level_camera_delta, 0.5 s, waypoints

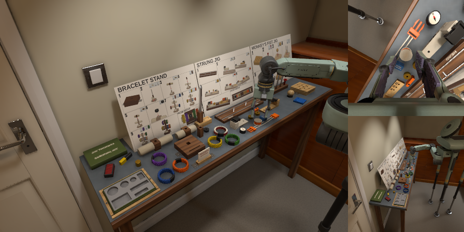R 393 589 904, 0 100 0, -94 0 34, 48. Base. Camera 1474, -3 54 84, 100 5 0

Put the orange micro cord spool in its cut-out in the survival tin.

R500532500500500500500
